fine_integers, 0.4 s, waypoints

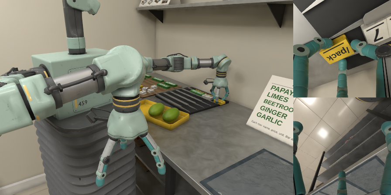R 439 -109 189, 0 0 -100, 0 100 0, 142, tips 0 -82 147, 71 41 147, -71 41 147. L 221 807 39, -1 3 -100, -97 22 2, 40, tips 0 27 146, 26 -14 146, -25 -14 146. Base. Camera 770 -377 523, -66 66 -36, 71 71 0
43949,-10929,18857,-22,-31392,-3,14210,0,-8184,14667,7071,4081,14673,-7070,4080,14674,22050,80718,3897,-19486,24494,514,4043,0,2672,14630,2578,-1354,14641,-2534,-1371,14618,0,0,0

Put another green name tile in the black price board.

43949,-10939,18857,-24,-31387,-10,14210,0,-8180,14669,7068,4079,14675,-7068,4078,14675,24421,79680,5011,-18715,23437,4268,5307,0,3437,14635,3082,-1721,14641,-3039,-1690,14619,2,-12,-3
